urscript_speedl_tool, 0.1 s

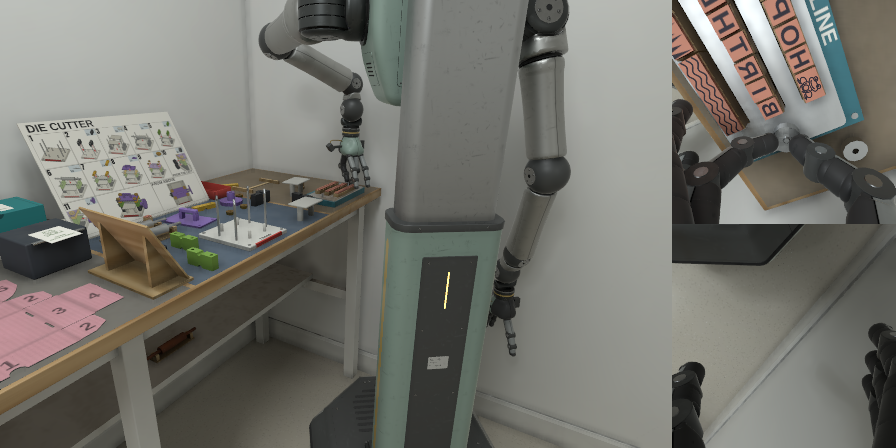R 530 774 1127, 5 100 1, -22 0 98, 126, tips 0 -75 145, 23 74 147, 0 74 147, -23 74 147. L 52 343 1416, -1 100 -1, -53 0 85, 8, tips 0 13 142, 23 -78 145, 0 -12 144, -23 -79 145. Base. Camera 1207, 1 34 94, 100 -2 0

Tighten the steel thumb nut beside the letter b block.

speedl(in_tool([0.000, 0.000, 0.000, 0.00, 0.00, 0.00]), a=5) # right
rq_move(0) # right
set_thumb([0.000, 0.000, 0.000]) # right
set_index([0.000, 0.000, 0.000]) # right
set_middle([0.000, 0.000, 0.000]) # right
set_ring([0.000, 0.000, 0.000]) # right
speedl(in_tool([0.000, 0.000, 0.000, 0.00, 0.00, 0.00]), a=5) # left
rq_move(255) # left
set_thumb([0.000, 0.000, 0.000]) # left
set_index([0.000, 0.000, 0.000]) # left
set_middle([0.000, 0.000, 0.000]) # left
set_ring([0.000, 0.000, 0.000]) # left
set_base([0.000, 0.000, 0.00])
